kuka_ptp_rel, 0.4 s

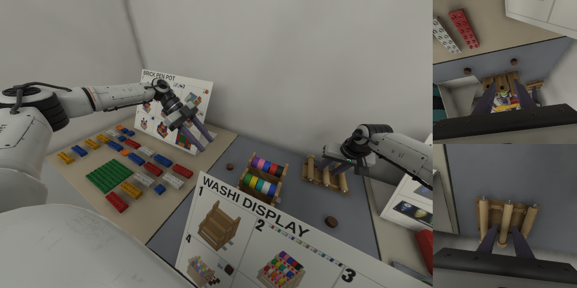R joints 89 3 -121 24 -68 57 -162, 732 -157 36, 34 2 -94, -5 100 1, 40. L joints 98 67 -105 78 -41 74 89, 501 302 154, 5 -69 -72, 100 -2 9, 50. Torso joints 384. Base. Camera 144 43 514, 67 39 -63, 51 -86 0

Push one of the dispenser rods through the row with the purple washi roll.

R: PTP_REL {A1 -0.71, A2 -0.53, A3 -0.15, A4 -0.90, A5 -0.23, A6 -0.21, A7 -0.15}
R: GRIP(14.3)
L: PTP_REL {A1 -0.03, A2 -0.07, A3 0.00, A4 -0.10, A5 0.02, A6 0.02, A7 -0.02}
